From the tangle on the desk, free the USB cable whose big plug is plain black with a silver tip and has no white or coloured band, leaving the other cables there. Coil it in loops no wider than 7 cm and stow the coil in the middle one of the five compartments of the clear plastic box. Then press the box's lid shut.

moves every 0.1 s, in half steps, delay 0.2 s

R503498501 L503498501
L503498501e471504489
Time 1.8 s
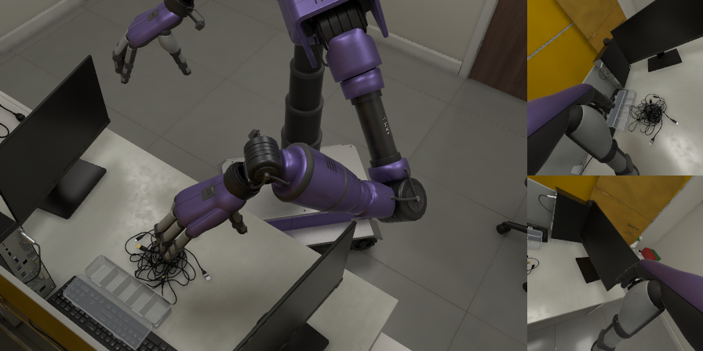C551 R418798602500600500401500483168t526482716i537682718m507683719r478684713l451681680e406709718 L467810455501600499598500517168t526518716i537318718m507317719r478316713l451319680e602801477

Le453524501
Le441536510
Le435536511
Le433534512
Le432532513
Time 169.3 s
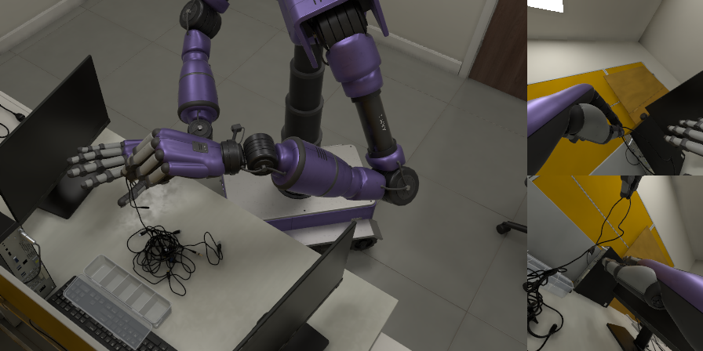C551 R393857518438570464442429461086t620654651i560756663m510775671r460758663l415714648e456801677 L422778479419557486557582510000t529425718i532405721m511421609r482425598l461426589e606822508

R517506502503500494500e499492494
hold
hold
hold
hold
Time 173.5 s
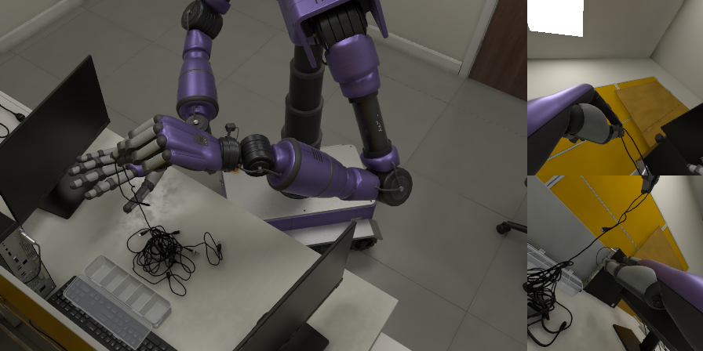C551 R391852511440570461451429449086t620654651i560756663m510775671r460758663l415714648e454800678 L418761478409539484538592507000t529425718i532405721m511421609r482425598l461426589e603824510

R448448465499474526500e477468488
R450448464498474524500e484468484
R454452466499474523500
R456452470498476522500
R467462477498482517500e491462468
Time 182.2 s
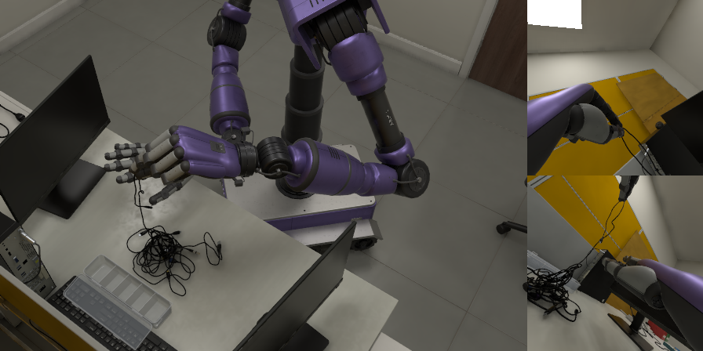C551 R412862523429560463447420471086t620654651i560756663m510775671r460759663l414715646e476817680 L433770471414547479546588512000t529425718i532405721m511421609r482425598l461426589e619818515

L572542469504488486500e526494527
L571546472504488486500e520500535
L572552473505486484500e513506543
L570554477506486485500e507512549
L569554480504486486500
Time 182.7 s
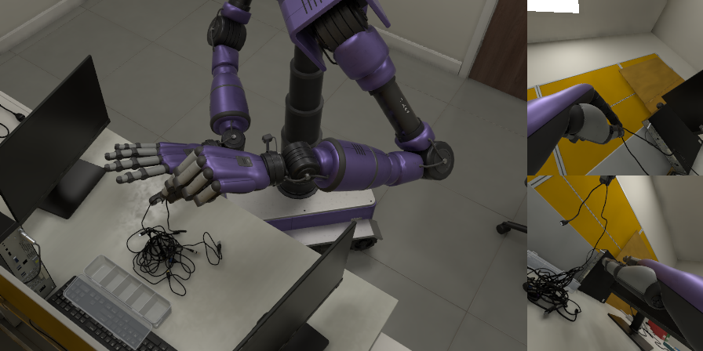C551 R412862523429560463447420471086t620654651i560756663m510775671r460759663l414715646e476817680 L453782462423558473554582520000t529425718i532405721m511421609r482425598l461426589e636811526

L568556483506486485500
L568556483506486485500
L568556483506484485500
L568560483506484485500
L564562483507486487500
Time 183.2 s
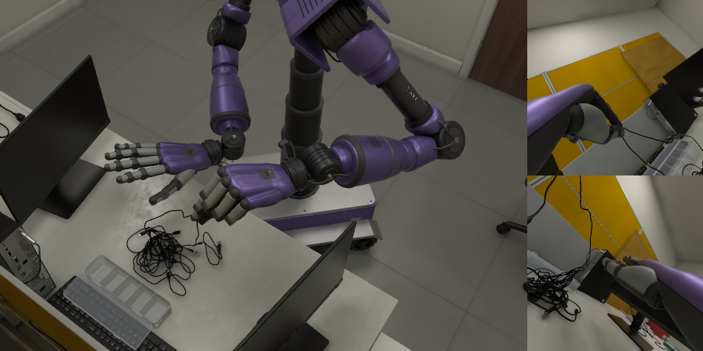C551 R412862523429560463447420471086t620654651i560756663m510775671r460759663l414715646e476817680 L473799456435568466560573532000t529425718i532405721m511421609r482425598l461426589e645808543

L557564479507486484500
L543572474507486484500
L527576471510486485500
L512582468510488485500
L505582468510488485500
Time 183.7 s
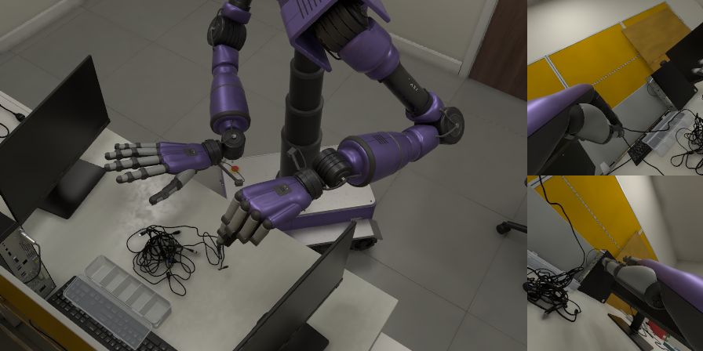C551 R412861523429560463447420471086t620654651i560756663m510775671r460759663l414715646e476817680 L484818449448577464563563545000t529425718i532405721m511421609r482425598l461426589e645810555

L499582469510488485500
L497580470508488486500
L495572471507488487500e433546478
L493564472506490490500e459526456
L493554474504494491500e472514447
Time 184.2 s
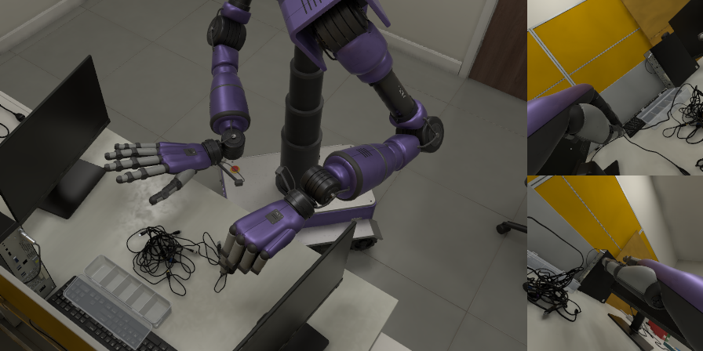C551 R412862523429560463447420471086t620654651i560756663m510775671r460759663l414715646e476817680 L484839441459585467564552556000t529425718i532405721m511421609r482425598l461426589e633820555

L489548476503496494500e476512445
L487544477503496496500e475510447
L486544478501496497500e474510446
L486544478501498497500e472510447
L486544478503498496500e462518457
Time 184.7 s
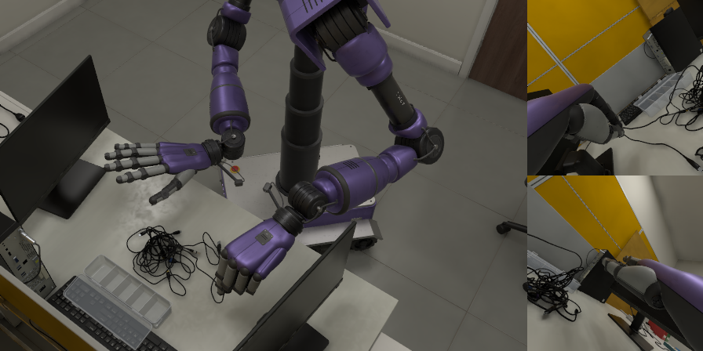C551 R412861523429560463447420471086t620654651i560756663m510775671r460759663l414715646e476817680 L480854434466589469564546561000t529425718i532405721m511421609r482425598l461426589e632819543

L485544477503498496500e451526470
L484542479503498496500e448530476
L487538480501498497500e451528482
L491528484499498498500e455526486
L496516493500498500500e463520491
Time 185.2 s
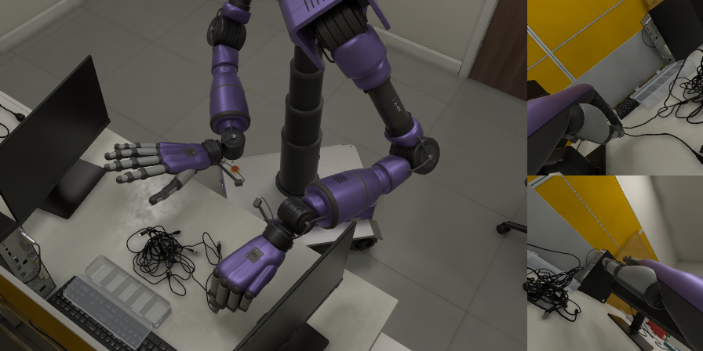C551 R412862523429560463447420471086t620654651i560756663m510775671r460759663l414715646e476817680 L476866428470591471565542563000t529425718i532405721m511421609r482425598l461426589e626821536

Le471516493
hold
L503498501t500476491i500523491r500499499l500500499
Lt499483494i499516494m500500498r500498498l500500498
Lt499485495i499514495m500500499r500499499l500500499
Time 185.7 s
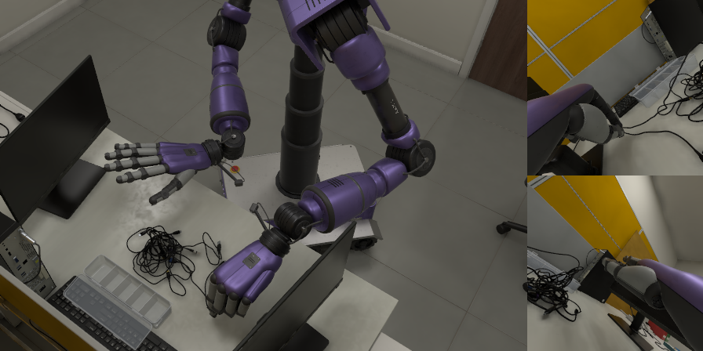C551 R412861523429560463447420471086t620654651i560756663m510775671r460759663l414715646e476817680 L476867427470591470564542564000t528425718i531405721m511421609r482425598l461426589e625823536

Ll501500500
Lm500500501
hold
Lt502486495r499500500l501501501
Lt501493497i501508497m500501503r500501503l502502503
Lt501508499i500497499m500503513r500504511l503505507
Lt502507498i498485501m500501513r500502511l501502509
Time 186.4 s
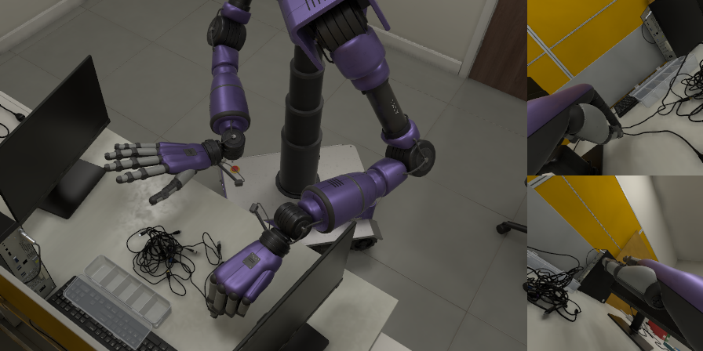C551 R412861523429560463447420471086t620654651i560756663m510775671r460759663l414715646e476817680 L476867427470591470564542564000t526426718i528405720m511421610r482425598l461427589e625823536

Lt501517500i498484501m499501515r500503513l501503512
Li499490500m499500509
Lt499509501i500499499m500501506r500502506
Ll501500502
hold
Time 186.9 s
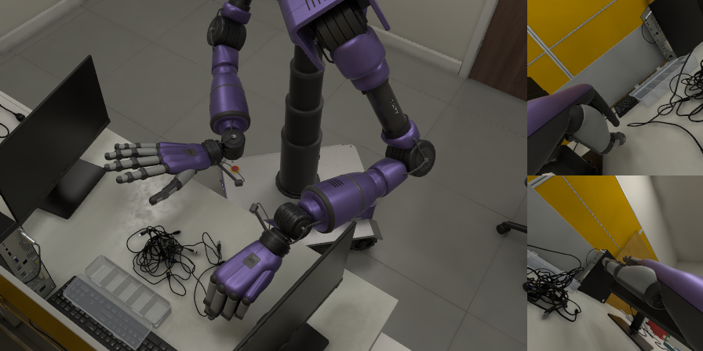C551 R412861523429560463447420471086t620654651i560756663m510775671r460759663l414715646e476817680 L476867427470591470564542564009t526444718i527393720m511423630r483430615l463432604e625823536

hold
hold
hold
hold
L503496501
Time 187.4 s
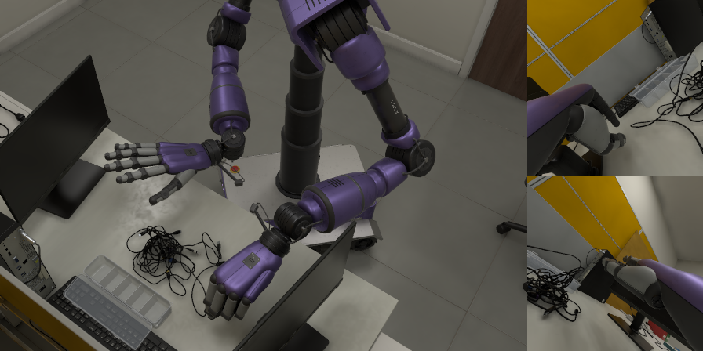C551 R412861523429560463447420471086t620654651i560756663m510775671r460759663l414715646e476817680 L476867427470591470564542564009t526444718i527393720m511424630r483430616l463432604e625823536

L501480502500502500500
L497460504500506500500
L491440508500510500500
L481432511500514500500
L470434517498518501500
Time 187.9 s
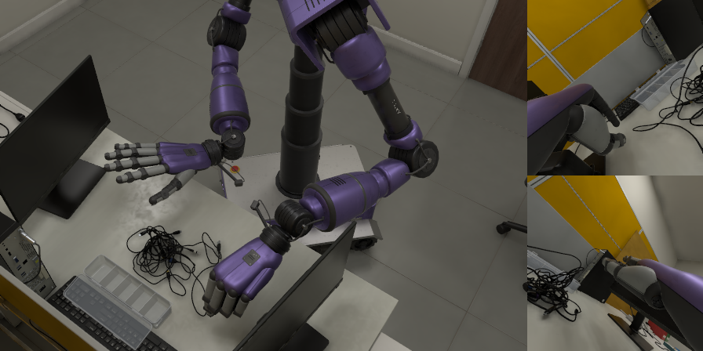C551 R412861523429560463447420471086t620654651i560756663m510775671r460759663l414715646e476817680 L474858428468590471567543560009t526444718i527393720m511424630r483430616l463432604e628819531

L462440521499522503500
L456446524499524503500
L452450525498524505500
L455454525498524505500
L460460522498522505500
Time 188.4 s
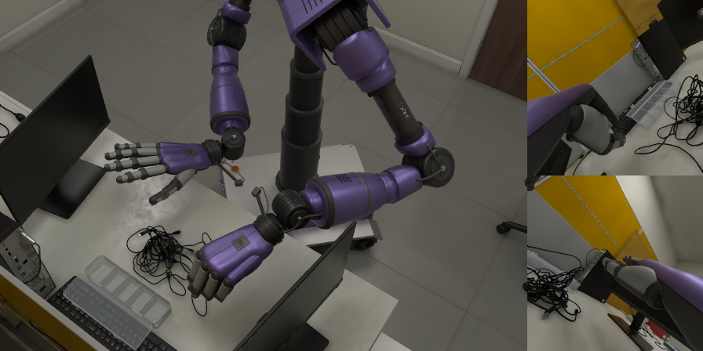C551 R412861523429560463447420471086t620654651i560756663m510775671r460759663l414715646e476817680 L463844434462590476576545547009t526444718i527393720m511424630r483430616l463432604e632808512

L469468518500516504500
L479478512500512504500
L491488508
hold
hold
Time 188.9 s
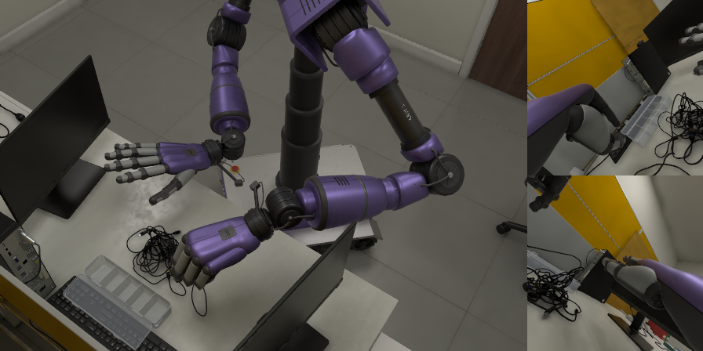C551 R412862523429560463447420471086t620654651i560756663m510775671r460759663l414715646e476817680 L455837439458589481581546536009t526444718i527393720m511424630r483430616l463432604e632800499

hold
Rt500501499i499500500
Rt496508494i496499502m500499501r500500501 Lm499500500
Rt493515487i491497504m499497504r503499503l502503497
Rt489519483i489496506m498495506r506496505l508502499
